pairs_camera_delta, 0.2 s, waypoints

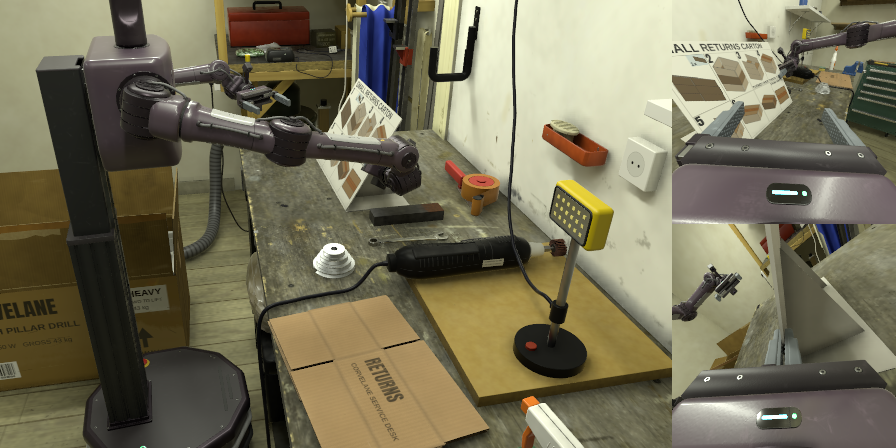R 94 -163 1622, -36 -26 90, 83 35 43, 3. L -203 -374 1854, 66 43 -62, -75 33 -57, 110. Base. Camera 765, 1 -88 -48

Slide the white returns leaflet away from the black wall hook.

R: position x=-10 y=-9 z=+17 rotation rx=+0.4 ry=-0.3 rz=-0.3 grip=-3 | L: position x=+0 y=+1 z=+0 | base forward=+0 left=+1 turn_left=+0.0
